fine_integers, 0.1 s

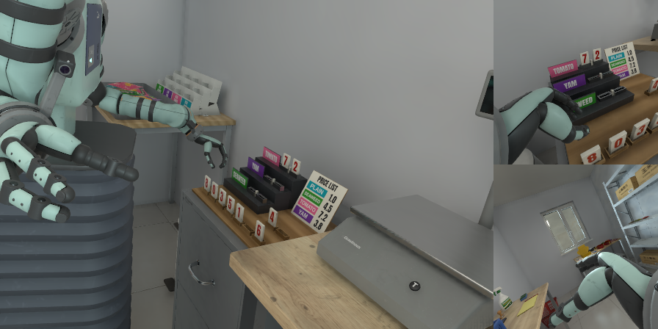R 171 -595 1139, 87 -43 -23, -40 -90 16, 81, tips 13 -10 103, 18 89 104, 3 90 105. L 415 327 817, 20 -52 -83, -94 -34 -1, 21, tips 13 -23 104, 18 -56 105, 3 -56 105. Base. Camera 216 -908 1276, 22 92 -34, 97 -19 11
17150,-59527,113897,21814,-3206,16642,8060,1259,-1033,10330,1784,8897,10428,338,8962,10529,41508,32664,81653,22374,-15722,6858,2067,1277,-2285,10411,1793,-5619,10500,287,-5603,10525,0,0,0

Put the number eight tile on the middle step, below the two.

17135,-59525,113900,21819,-3207,16633,8060,1258,-1031,10331,1784,8896,10429,337,8960,10529,38990,32977,79988,22327,-15779,6704,2058,1288,-2288,10415,1790,-5626,10498,290,-5578,10518,-7,16,-2
